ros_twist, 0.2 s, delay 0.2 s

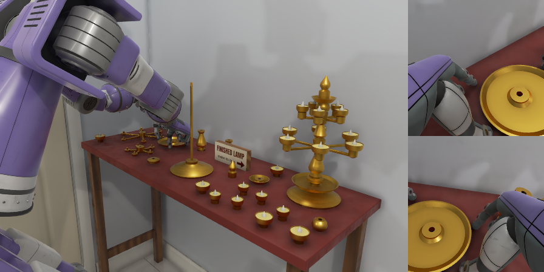R 587 209 17, 8 31 -95, 94 -35 -3, 33, tips 15 13 125, 21 83 126, 5 40 64, -10 38 59. L 625 342 17, -9 -31 -95, -98 20 3, 43, tips 15 -13 125, 22 -101 126, 6 -40 64, -10 -38 59. Base. Camera -201 -783 431, 65 70 -29, 73 -68 1

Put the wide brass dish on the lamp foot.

right_twist: {linear: {x: 0.006, y: 0.027, z: 0.001}, angular: {x: 0.00, y: 0.00, z: 0.00}}
right_gripper: {position: 0.033}
right_thumb: {thumb_x: 0.000, thumb_y: 0.000, thumb_z: 0.000}
right_index: {index_x: 0.000, index_y: 0.000, index_z: 0.000}
right_middle: {middle_x: 0.000, middle_y: 0.000, middle_z: 0.000}
right_ring: {ring_x: 0.000, ring_y: 0.000, ring_z: 0.000}
left_twist: {linear: {x: -0.007, y: -0.028, z: 0.002}, angular: {x: 0.00, y: 0.00, z: 0.00}}
left_gripper: {position: 0.042}
left_thumb: {thumb_x: 0.004, thumb_y: 0.001, thumb_z: -0.005}
left_index: {index_x: 0.000, index_y: 0.000, index_z: 0.000}
left_middle: {middle_x: 0.000, middle_y: 0.000, middle_z: 0.000}
left_ring: {ring_x: 0.000, ring_y: 0.000, ring_z: 0.000}
cmd_vel: {linear: {x: 0.000, y: 0.000}, angular: {z: 0.00}}
